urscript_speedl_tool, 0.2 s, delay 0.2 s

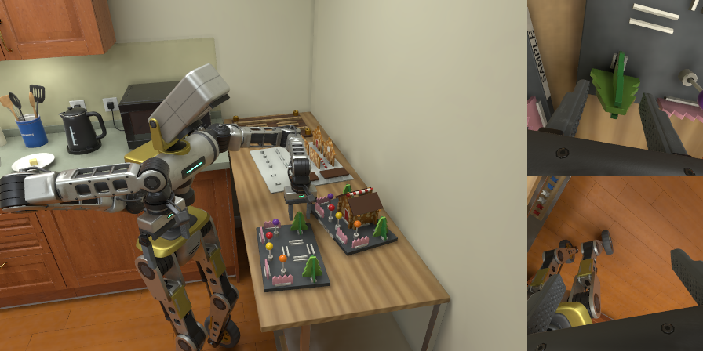R -251 612 699, 0 100 0, -49 0 -87, 110. L 106 831 1107, -1 100 2, -100 0 -10, 53. Base. Camera 914, -2 51 86, 100 3 0

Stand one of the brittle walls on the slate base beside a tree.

speedl(in_tool([0.000, 0.000, 0.000, 0.00, 0.00, 0.00]), a=5) # right
rq_move(0) # right
speedl(in_tool([-0.003, 0.001, -0.093, 0.00, 0.00, 0.00]), a=5) # left
rq_move(132) # left
set_base([0.000, 0.000, 0.00])
